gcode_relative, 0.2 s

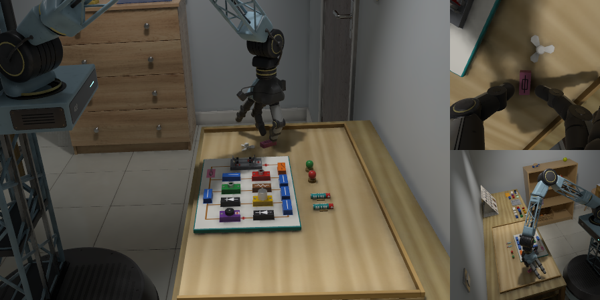R 704 85 58, 0 0 -100, -47 88 -1, 32, tips 0 -29 176, 30 123 158, 0 26 178, -30 124 157. Base. Camera 578 -1379 708, -1 90 -43, 100 -2 -6

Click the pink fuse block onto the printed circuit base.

G91 G1 X0.1 Y0.0 Z-4.3 A0.0 B0.0 C0.0 S26.2
M100 (thumb) 0.0 3.6 -0.2
M100 (middle) 0.0 -4.6 -0.3
M100 (ring) 0.0 -1.0 0.2
